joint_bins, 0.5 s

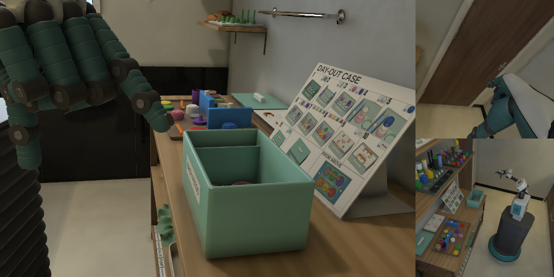R joints 26 73 112 49 -65 37, 541 -494 1096, 38 -6 -92, 90 -22 39, 72, tips 15 -12 123, 15 106 124, 6 44 75, -10 40 67, -21 39 60. Torso joints 274. Base. Camera 636 -733 1186, -4 94 -34, 100 6 4

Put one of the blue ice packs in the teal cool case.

163 57 102 79 90 104 191 128 128 128 128 128 128 128 128 128 128 128 128 128 128 128 128 128 128 128
